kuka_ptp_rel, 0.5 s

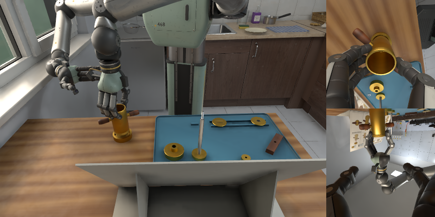R joints 81 85 -123 109 24 49 -20, 479 -250 166, 34 94 0, -94 34 0, 86, tips 0 -53 145, 23 102 129, 0 51 146, -23 102 129. L joints 109 -4 -114 75 -69 26 163, 551 -67 123, -1 -2 -100, -99 11 1, 49, tips 0 34 144, 23 -25 147, 0 -33 147, -23 -22 146. Torso joints 740. Base. Camera 1038 292 505, -78 -31 -55, -35 94 -3

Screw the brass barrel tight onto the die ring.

R: PTP_REL {A1 -0.02, A2 0.02, A3 -0.01, A4 -0.02, A5 0.04, A6 0.05, A7 0.01}
L: PTP_REL {A1 -1.41, A2 0.46, A3 -0.12, A4 0.48, A5 0.88, A6 -1.42, A7 0.24}
L: GRIP(34.8)
